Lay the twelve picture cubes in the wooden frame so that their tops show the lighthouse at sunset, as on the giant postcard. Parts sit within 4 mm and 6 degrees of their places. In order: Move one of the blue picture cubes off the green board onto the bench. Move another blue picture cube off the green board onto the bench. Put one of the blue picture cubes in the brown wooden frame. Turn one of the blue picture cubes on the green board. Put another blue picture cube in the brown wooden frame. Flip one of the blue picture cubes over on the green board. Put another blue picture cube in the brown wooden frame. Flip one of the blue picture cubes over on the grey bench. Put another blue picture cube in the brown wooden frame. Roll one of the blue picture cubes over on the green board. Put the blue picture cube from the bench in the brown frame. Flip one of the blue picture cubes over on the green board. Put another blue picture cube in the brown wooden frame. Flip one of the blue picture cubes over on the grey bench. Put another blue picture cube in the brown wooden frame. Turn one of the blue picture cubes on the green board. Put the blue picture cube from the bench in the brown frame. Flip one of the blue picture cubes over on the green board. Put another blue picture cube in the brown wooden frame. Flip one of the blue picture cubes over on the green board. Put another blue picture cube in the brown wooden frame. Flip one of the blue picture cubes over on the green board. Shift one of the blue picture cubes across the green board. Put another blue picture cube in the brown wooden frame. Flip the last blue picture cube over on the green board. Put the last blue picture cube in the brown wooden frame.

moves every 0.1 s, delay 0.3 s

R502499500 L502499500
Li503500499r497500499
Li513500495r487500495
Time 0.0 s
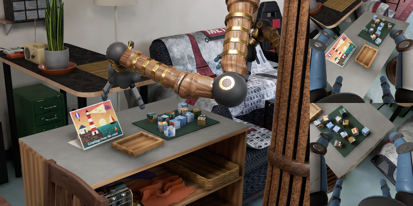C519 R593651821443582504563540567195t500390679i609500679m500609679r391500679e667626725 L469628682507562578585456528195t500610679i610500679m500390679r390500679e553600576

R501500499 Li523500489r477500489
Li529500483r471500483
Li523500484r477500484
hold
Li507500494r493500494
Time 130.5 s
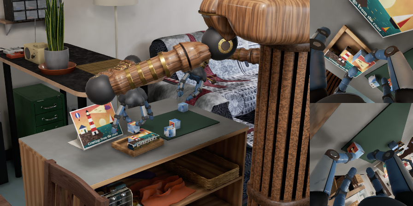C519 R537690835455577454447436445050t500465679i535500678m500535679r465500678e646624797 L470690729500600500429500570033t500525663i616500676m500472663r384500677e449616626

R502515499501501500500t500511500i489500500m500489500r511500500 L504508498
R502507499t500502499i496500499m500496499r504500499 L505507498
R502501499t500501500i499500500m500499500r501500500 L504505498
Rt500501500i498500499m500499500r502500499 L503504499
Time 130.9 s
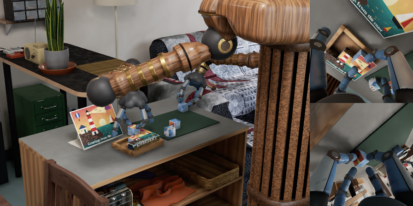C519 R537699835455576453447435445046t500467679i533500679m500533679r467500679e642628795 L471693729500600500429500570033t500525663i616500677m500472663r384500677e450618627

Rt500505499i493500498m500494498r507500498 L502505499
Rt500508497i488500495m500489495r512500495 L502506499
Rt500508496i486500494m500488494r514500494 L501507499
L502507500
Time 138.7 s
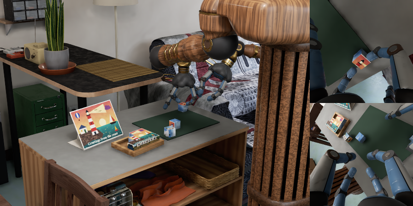C519 R559672783444576469562564544050t500465679i535500679m500535678r465500679e701629787 L534701833500600499429501570043t500531663i644500660m500469663r356500660e503612734

Lt500498498i502500498m500504498r498500498
R499500498 Lt500496497i499500501m500506496r501500501
R498500498 Li497500503m500505497r503500502
L499497498i496500503r504500503
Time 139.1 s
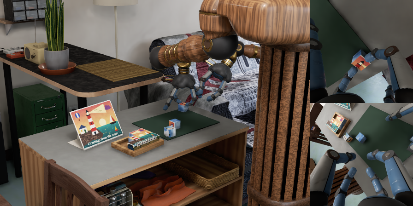C519 R558672783444576469562564544050t500465679i535500679m500535678r465500679e700630787 L534702832500600500429500570035t500526664i643500660m500471663r357500660e503613734

L499492497i496500503e499494501
R499499498 L496484493i497500502m500505498r506500505
L490472485i494500504m500506497r508500505
R498500497 L484467474t500496497i493500505m500507496r507500505
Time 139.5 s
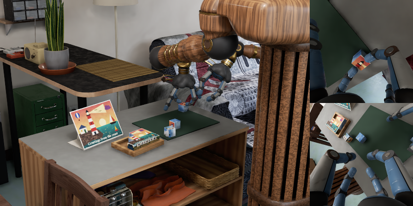C519 R558672782444576469562564544050t500465679i535500679m500535678r465500679e700630787 L534702832500600500429500570033t500525663i639500664m500472662r361500663e503613734

L476471462t500495497i492500505m500508496e458493473
L469480453t500494496i492500505m500509495r508500505e455498466
R499499498 L465491448i492500505e455501459
R499499498 L465498445i492500505r507500504
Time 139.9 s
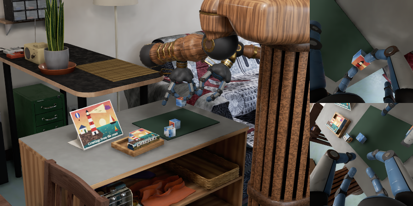C519 R557672782444576469562564544050t500465679i535500679m500535678r465500679e699630787 L529690825500600501429499570033t500525663i633500668m500472663r368500669e492609729

R499500498 L465500444i492500504r506500503
R499500498 L464500444
R499500498 L464499444r505500502e468503449
R499500498 L464500444i496500501r505500502e471500448
